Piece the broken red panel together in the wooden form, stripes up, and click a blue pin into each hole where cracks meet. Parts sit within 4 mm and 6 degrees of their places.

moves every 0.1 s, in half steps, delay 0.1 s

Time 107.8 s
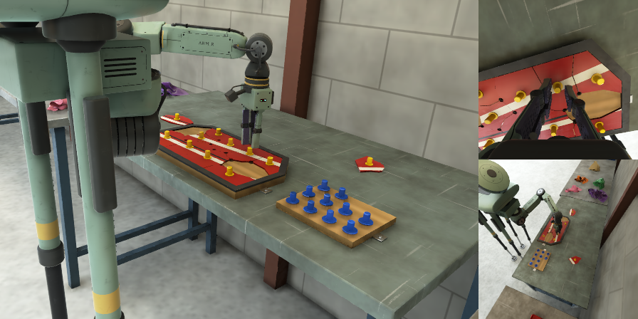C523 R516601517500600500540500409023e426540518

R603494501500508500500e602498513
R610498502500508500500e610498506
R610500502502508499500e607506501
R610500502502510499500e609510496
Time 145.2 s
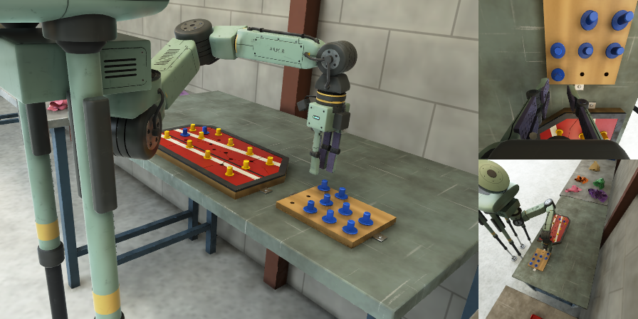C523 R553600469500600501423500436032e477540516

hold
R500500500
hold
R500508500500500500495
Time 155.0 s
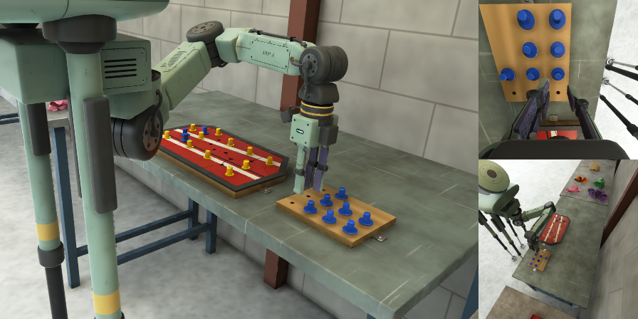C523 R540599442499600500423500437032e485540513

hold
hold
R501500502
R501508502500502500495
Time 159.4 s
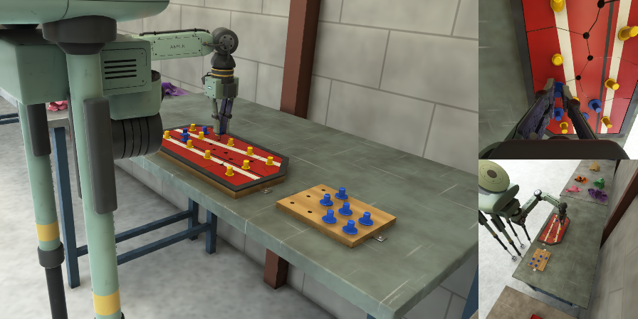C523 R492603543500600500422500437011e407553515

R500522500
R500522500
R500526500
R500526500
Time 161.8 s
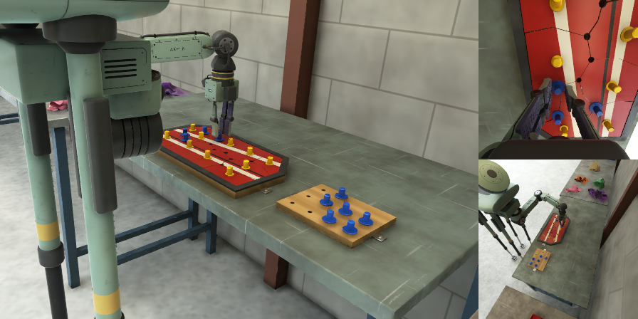C523 R493602542500600500422500437023e407554515

R547478427e529476507
R555492413e535480510
R557498408e543482513
R560500404e552482515
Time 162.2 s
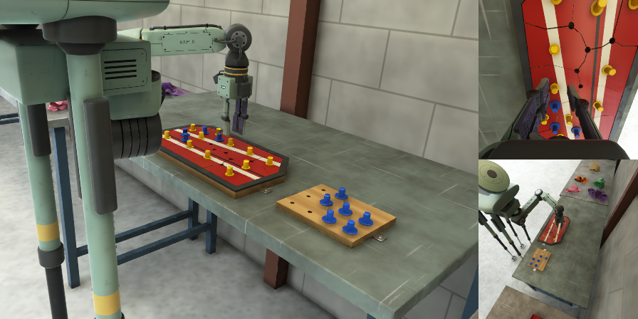C523 R503598526500600501423500437032e413549516

R559500407e556482515
R560500406e565480515
R560500406e573482513
R559502407e577480508
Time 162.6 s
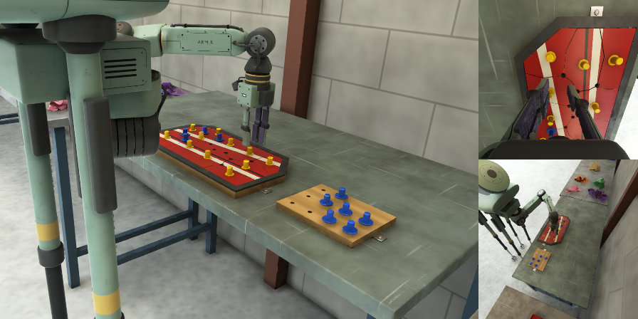C523 R516598506500600501423500437032e425544520

R560502406e583478505
R559500407e590492506
R560498406e601514509
R560500406e603510501
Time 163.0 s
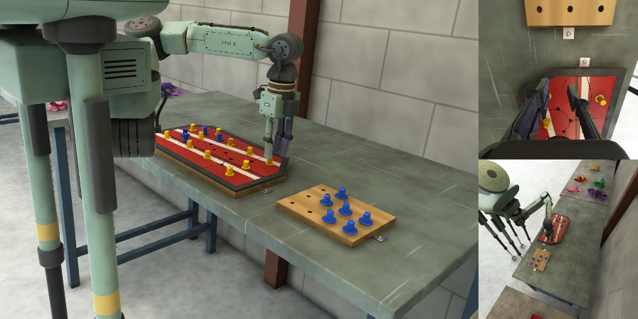C523 R529598486499600501423500437032e443540521

R560502409e601492489
R560500409e602498483
R558500410e606518481
R555502413
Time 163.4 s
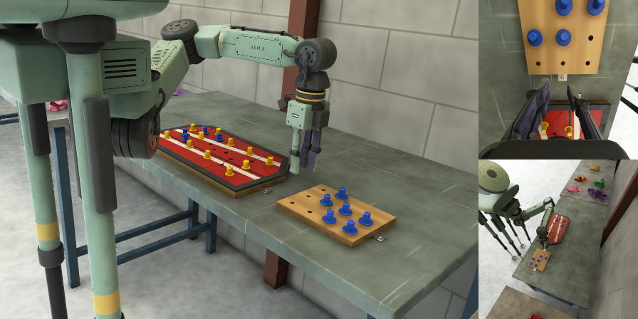C523 R542598466499600500423500437032e467540519

R550506420
R541514437
R526518459
R510510481
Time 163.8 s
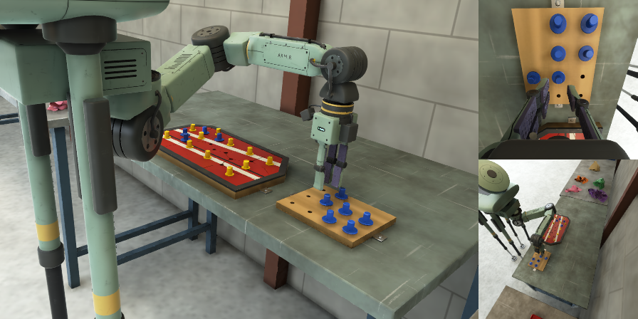C523 R552600450499600500423500437032e486542513

R503502496
hold
hold
R501520502500502500495e499504503
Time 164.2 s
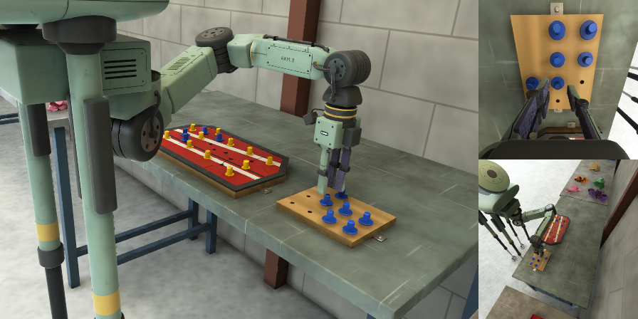C523 R553601449500600500423500437032e489543512

R501536502500502500491e502510504
R502534499
R500522500500500500472
hold
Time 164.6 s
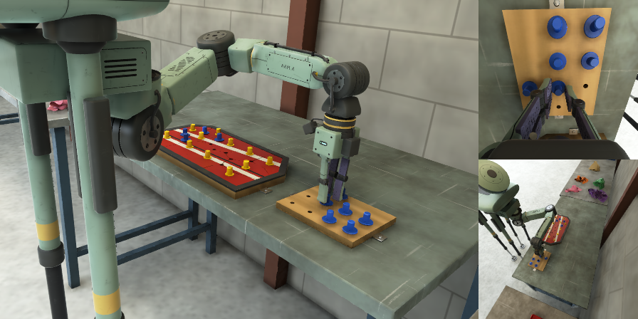C523 R553607449500600500422500437022e489545513

hold
R500498500
hold
hold
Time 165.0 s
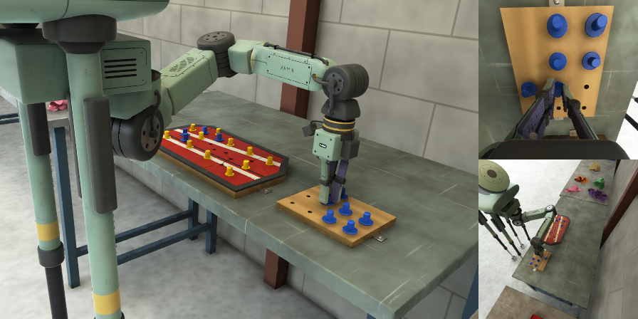C523 R553607449500600500422500437012e489546513

hold
R500472500
R497446504
R481436524e464472508
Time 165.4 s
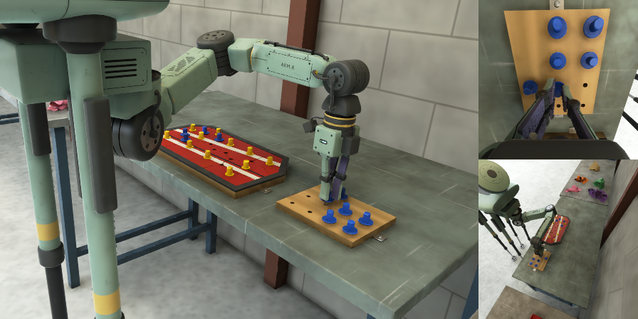C523 R553604449500600500422500437011e489545513

R461446550e436478521
R443468572e414498535
R436488583e401512540
R430498590e392516536
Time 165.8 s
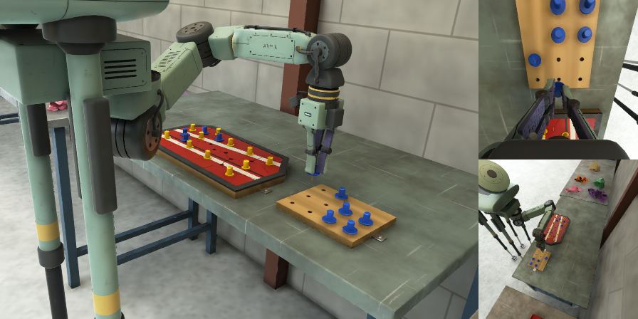C523 R544594461500600500422500437011e477541517

R429500591e389524530
R430500590e392526522
R431502592e394528514
R430502590e395528507
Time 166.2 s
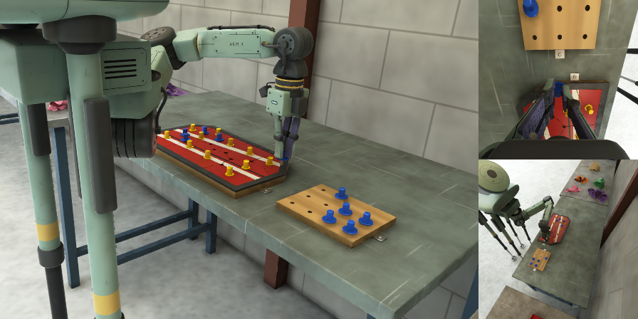C523 R529594480500600500422500437011e453546523

R430502590e394522498
R430500590e393494483
R430500590e398490476
R429498591e406500474
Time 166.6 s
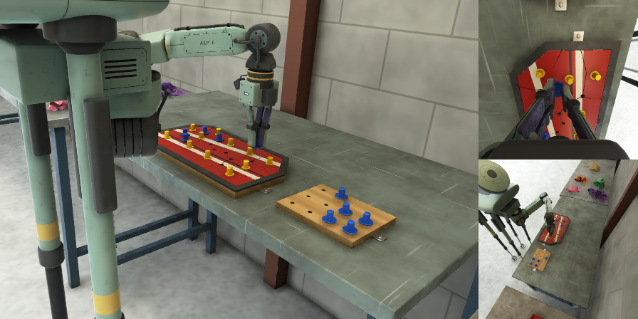C523 R513594499500600500422500437011e430550522

R430500590500500500500e414492467
R431500592e423494467
R432502589e435508472
R435508585e445522478
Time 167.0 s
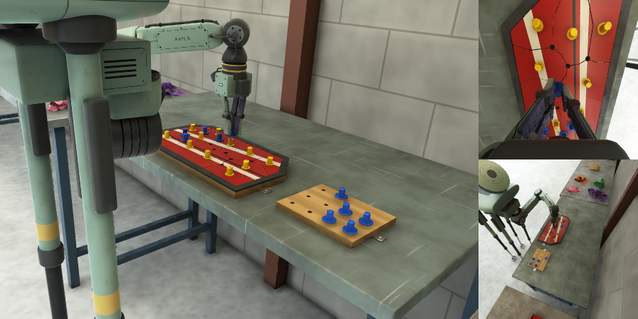C523 R498594519500600499422500437011e411549516

R442516574e455506476
R459532554e468492479
R476542531e478492485
R491530512e493500495
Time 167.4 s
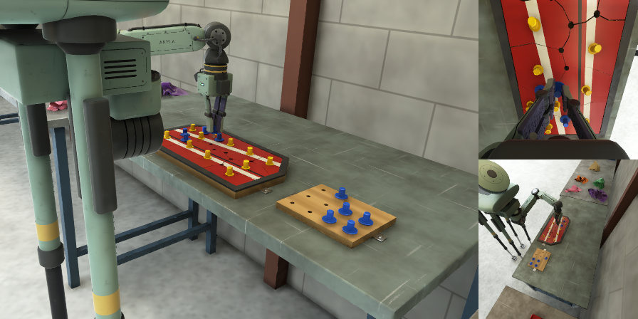C523 R487599532500600499422500437011e401551511

Re497504499
hold
hold
R502508499
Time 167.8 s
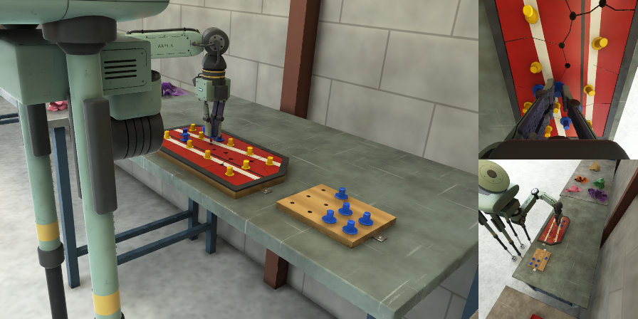C523 R486601533500600500422500437011e400551510

R502516499
R501520502
R500522500
R502522499
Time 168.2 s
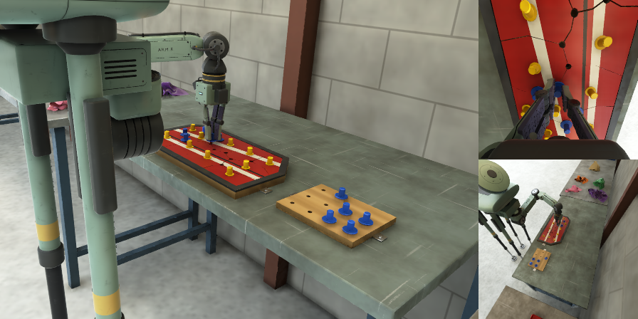C523 R486604533500600500422500437011e400553510

R502526499
R500526500
R502532499
hold
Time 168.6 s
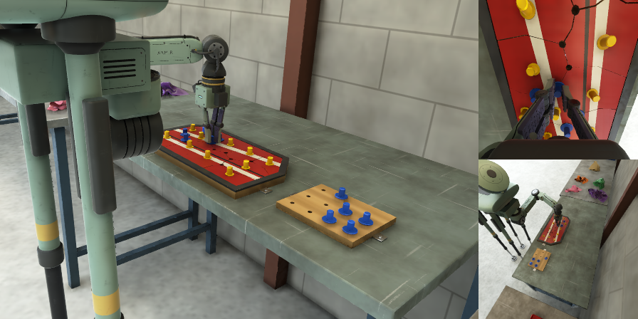C523 R486607533500600501422501437011e399554510

R502520499
R502508499
R502498499e502492499
R502494499
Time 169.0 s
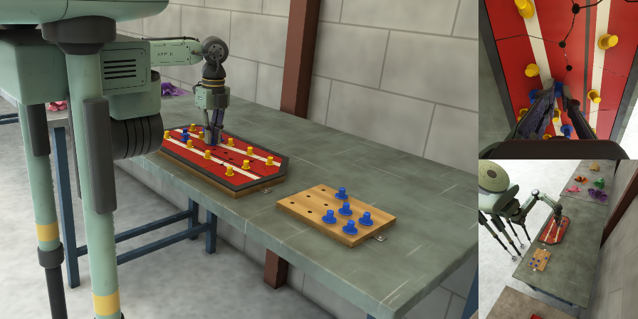C523 R486607533500600501422500437011e399555511

hold
hold
R500500500500500500500
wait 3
R500500500500500500512
hold
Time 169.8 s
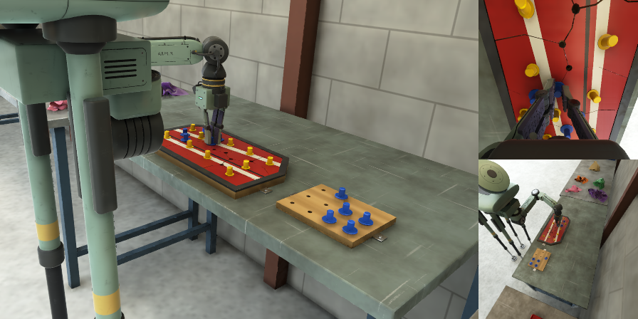C523 R486607533500600500422500437011e399554510

hold
hold
hold
hold
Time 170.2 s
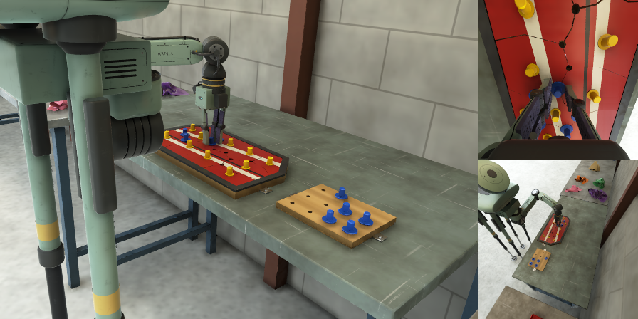C523 R486607533500600500422500437023e399554510

R501490497
R504464495
R517448486500498500509
R541460462e531470511
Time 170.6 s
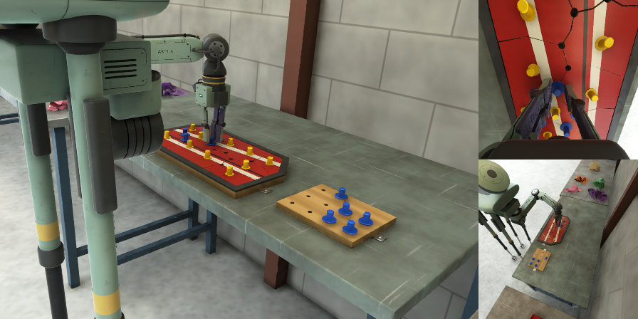C523 R487604533500600500422500437023e400553510

R562478442e546470518
R571492430e555474522
R574498423e566480526
R574500426e570480524
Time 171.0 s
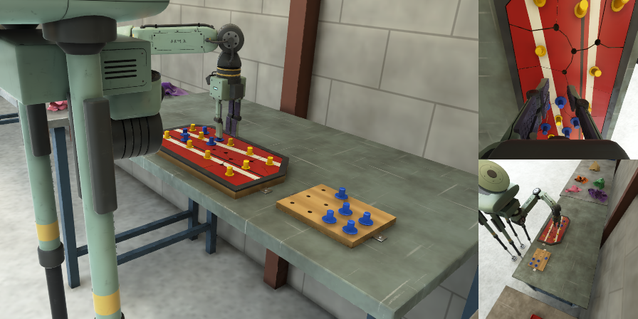C523 R499598522500600500423500437032e409546514

R575500425e576480523
R575500425e581482520
R574502426e586482515
R574500426e591496517
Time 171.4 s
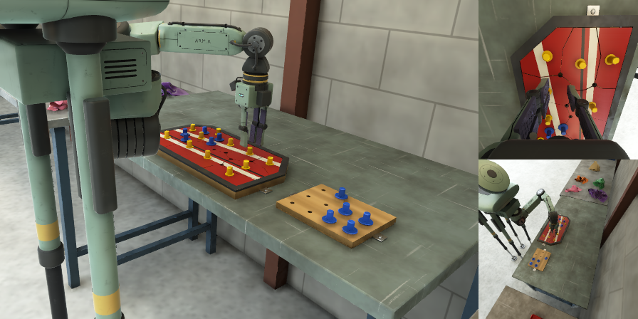C523 R515598505499600501423500437032e426542519

R577500424e602518520
R575500425e601512511
R575500425e601494498
R575500425e598486488
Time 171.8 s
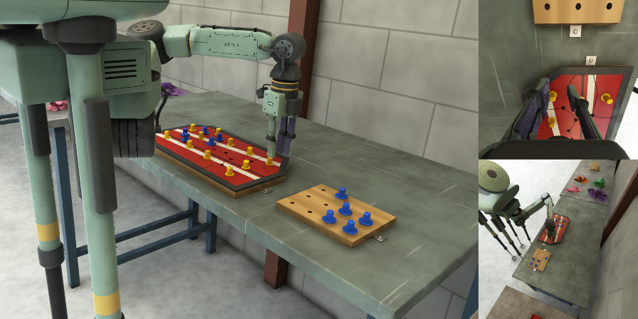C523 R531598489499600500423500437032e448542522

R577500424e600490482
R575500425e605516484
R574500426e603524481
R570504428e596514471
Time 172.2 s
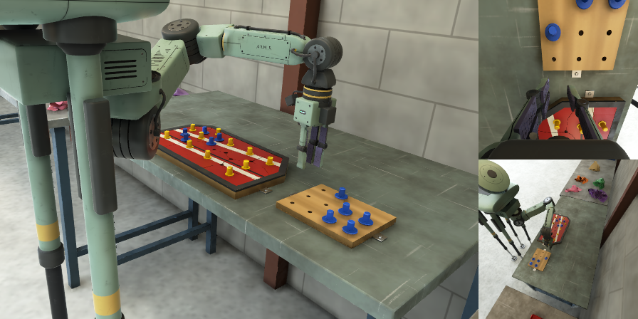C523 R548598473499600500423500436032e470541519

R563506436e580504468
R552514449e563506473
R534518466e540504481
R516512484
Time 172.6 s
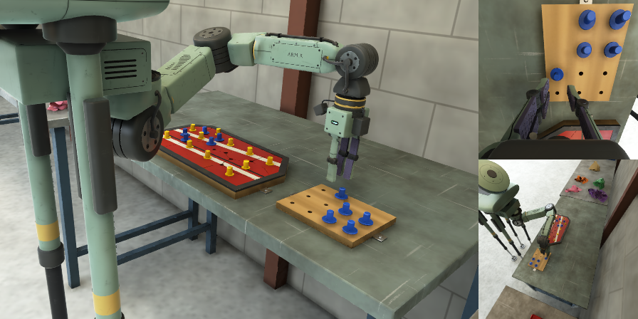C523 R561599460499600500423500437032e489543512

hold
hold
hold
R498520501500502500495
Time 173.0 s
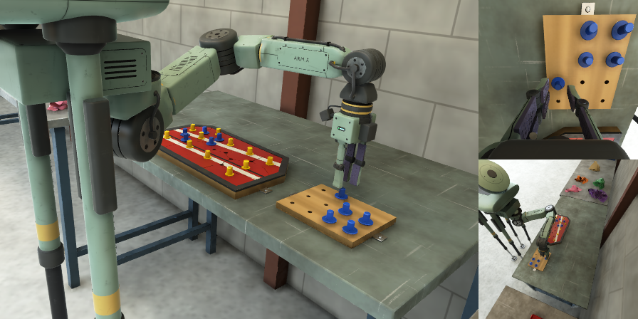C523 R563601458500600500423500436032e491544511

R498536501500502500491
R500534500
R500522500499500498475
hold
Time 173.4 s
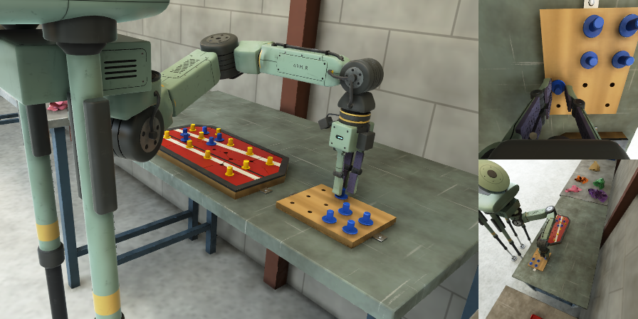C523 R563606458500600500422500437023e491547512

hold
hold
R500472500
R497444504e493468492
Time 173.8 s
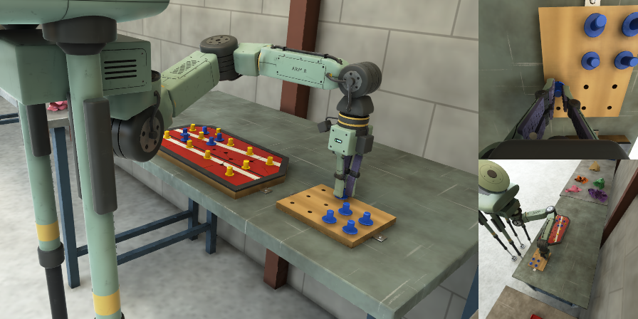C523 R563607458500600500422500437012e491547513

R478438519
R456446537
R438466554
R427486567e412500534
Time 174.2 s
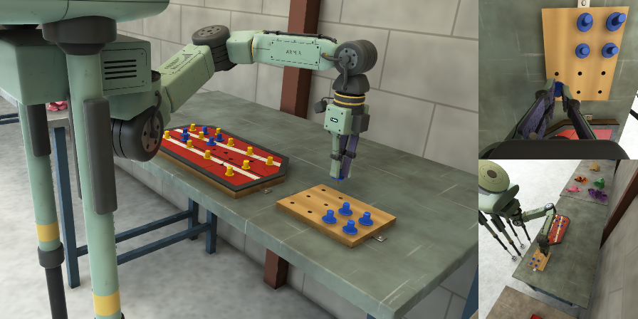C523 R559596462501600500422501437011e485542514

R424498569e406506533
R422500570e403510527
R422500570e400512522
R424500569e402516517
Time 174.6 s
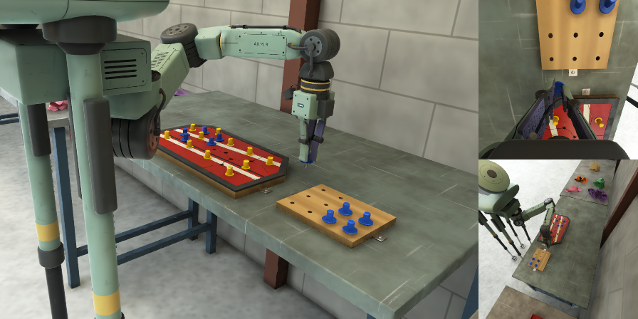C523 R542594476501600500422501437011e464543521

R422502570e401520510
R420502571e398522505
R420500571e403522498
R424500569e407520491
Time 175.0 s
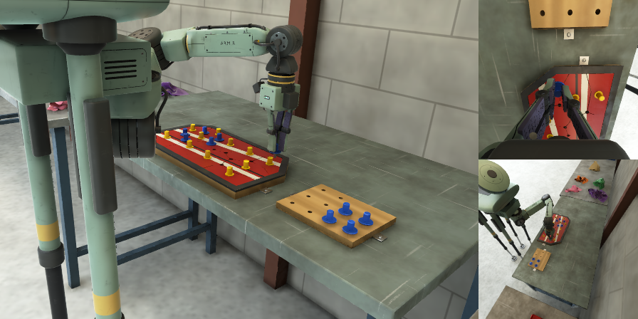C523 R525594491501600500422501437011e441548523

R424500569e403502480
R422500570e404490470
R422500570e410498469
R423502567e422510469
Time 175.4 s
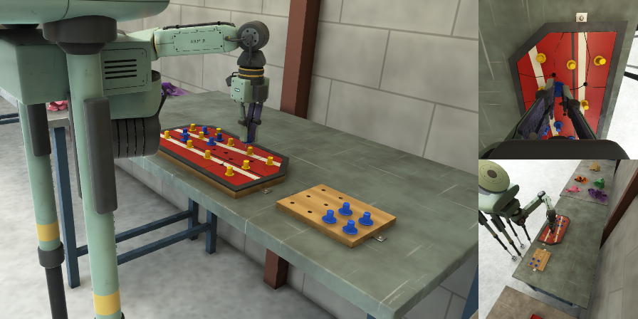C523 R508594506501600500422500437011e420549519

R426508565e424492461
R436518558e436488462
R454532541e458508477
R476540522
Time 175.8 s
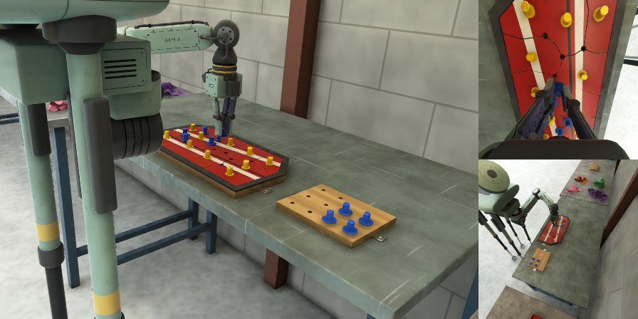C523 R492596520501600500422500437011e403549512

R491528509501500502500
hold
R500500500
hold
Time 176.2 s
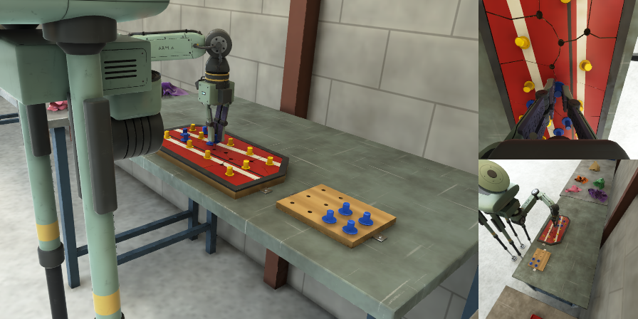C523 R489601523500600500422500437011e400552511

R500502500
R502510499
R502518499
R502520499
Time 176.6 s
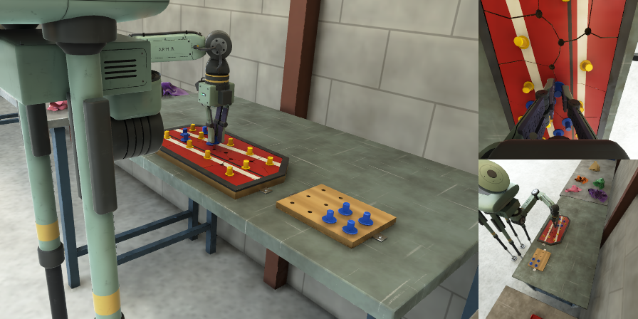C523 R489603523500600500422500437011e400553511

R500522500
R500524500
R500528500
R502528499
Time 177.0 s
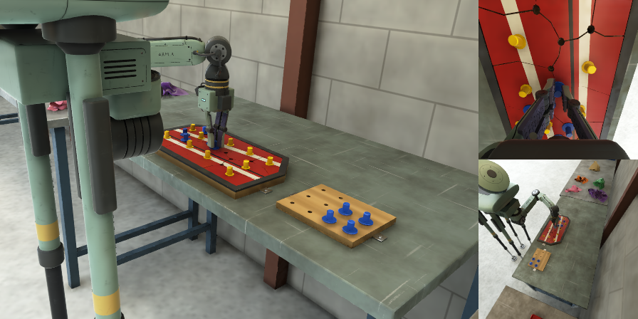C523 R489606523500600500422500437011e400555511

R502534499
hold
hold
R500512500e499498498
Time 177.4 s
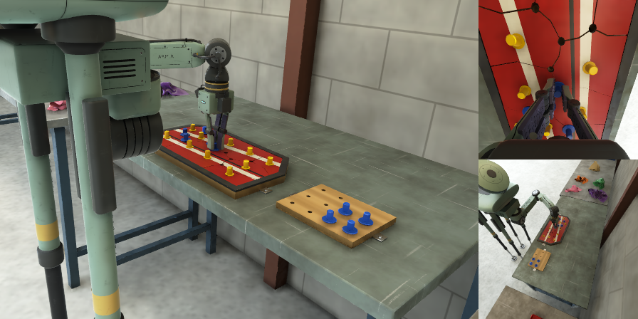C523 R489607523500600501422501437011e400556511

R500500500
R500496500
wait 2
R500500500500500500500
hold
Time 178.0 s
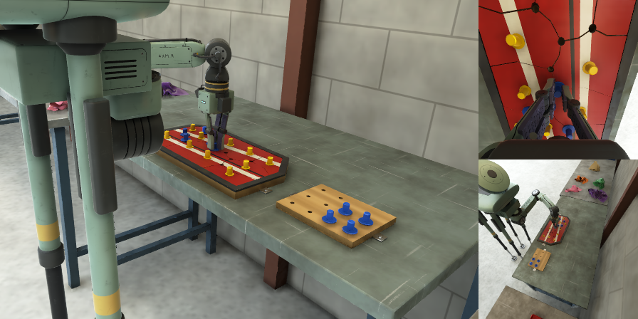C523 R489607523500600500422500437011e400555511

hold
hold
R500500500500500500512
hold
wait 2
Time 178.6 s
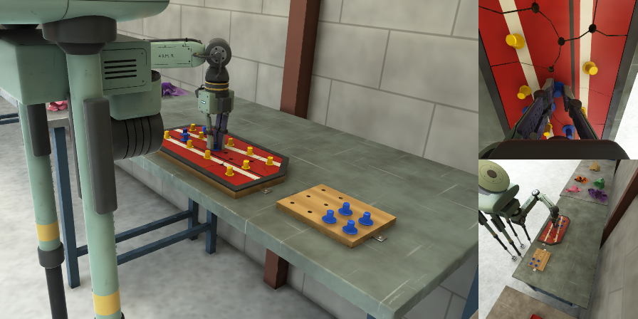C523 R489607523500600500422500437018e400555511

R501490497
R504464495500498500500
R513450482500498500509
R530462454e527470508
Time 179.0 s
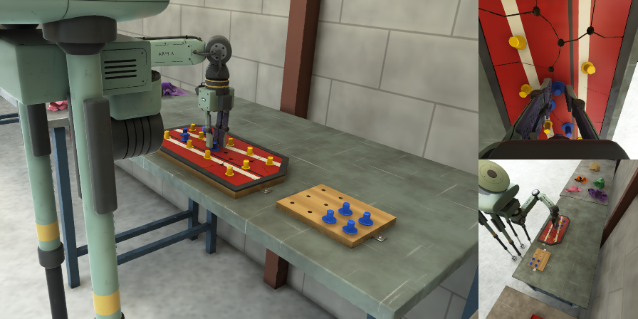C523 R489604522500600500422500437023e400554511

R547478427e543468516
R558490414e557470521
R559498411e564472522
R560502406e574472524
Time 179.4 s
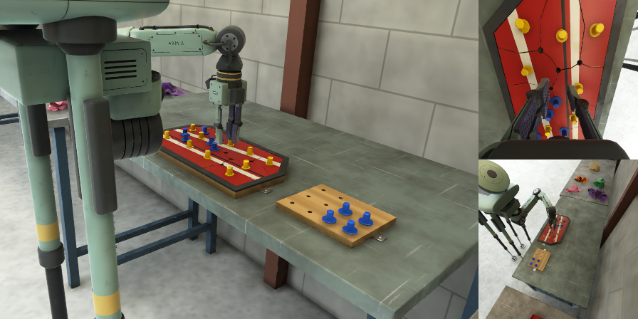C523 R498598509500600501423500437032e409547514

R560500409e579470521
R560500409e586472517
R561502408e601496523
R560502409e607508522
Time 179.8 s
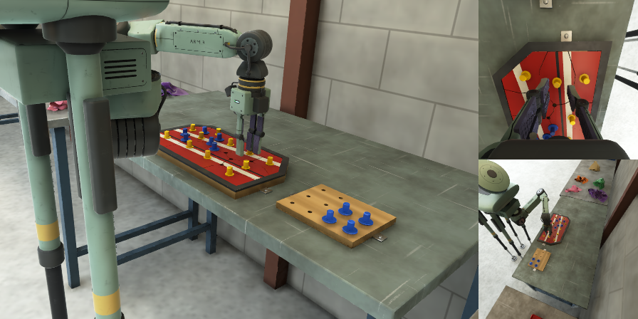C523 R511598489500600501423500437032e427540518

R561500408e610494511
R561500408e619504506
R561500408e622508498
R560502409
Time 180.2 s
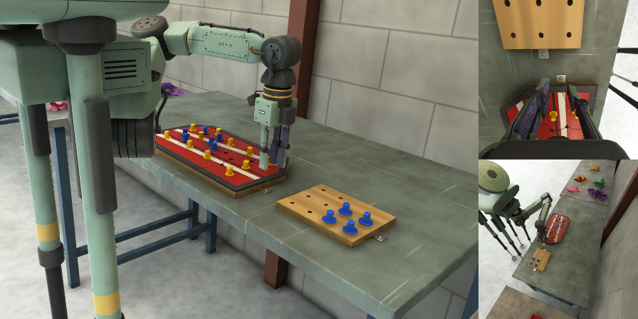C523 R525598469500600501423500437032e452540521

R560500409e622510477
R560498406e620514469
R560502409e610502459
R558502414e596490450
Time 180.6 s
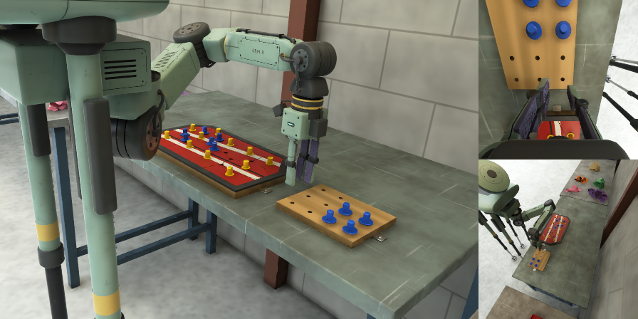C523 R538598449499600501423500437032e478542516

R550504425e579490453
R538514441e558498464
R527518458e539504476
R513512482e517502489
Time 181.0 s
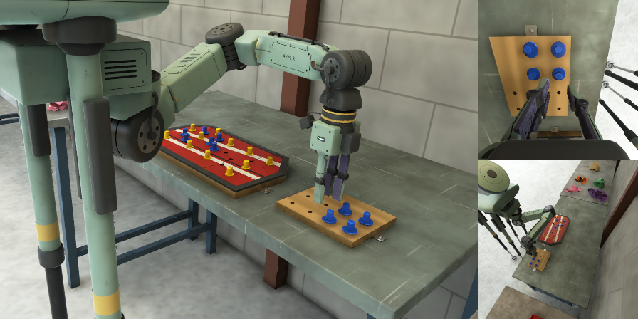C523 R548599433499600501423500437032e497540506

Re502502499
hold
R500500500
R500506500499500498495
